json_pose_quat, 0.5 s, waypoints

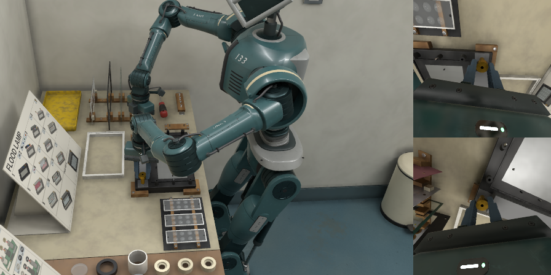R 421 -196 75, 0 0 -100, -58 81 0, 25. L 420 90 76, 1 0 -100, 98 -17 1, 25. Base. Camera 427 1299 1124, -14 -79 -59, -99 13 7
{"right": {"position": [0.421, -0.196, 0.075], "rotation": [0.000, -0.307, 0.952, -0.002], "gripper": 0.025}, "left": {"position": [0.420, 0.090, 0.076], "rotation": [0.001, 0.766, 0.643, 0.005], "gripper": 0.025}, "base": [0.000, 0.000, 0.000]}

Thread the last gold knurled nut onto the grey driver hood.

{"right": {"position": [0.423, -0.195, 0.074], "rotation": [-0.002, -0.308, 0.951, 0.000], "gripper": 0.013}, "left": {"position": [0.420, 0.090, 0.077], "rotation": [0.002, 0.766, 0.643, 0.005], "gripper": 0.013}}
